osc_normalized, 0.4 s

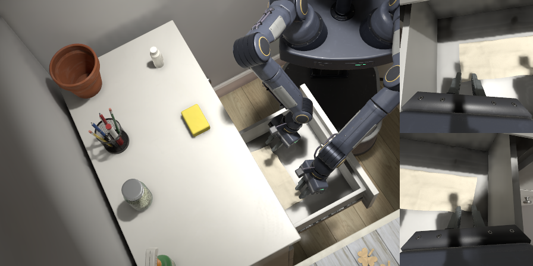R 464 -257 790, 22 -47 -86, -77 -62 14, 24. L 640 -155 791, 29 -42 -86, -92 -36 -14, 24. Camera 1191 -208 2643, -38 -16 -91, -6 99 -14

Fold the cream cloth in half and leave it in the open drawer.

[0.007, 0.015, -0.020, 0.102, -0.130, -0.352, 0.56, -0.013, 0.005, -0.019, -0.067, 0.154, 0.347, 0.57]
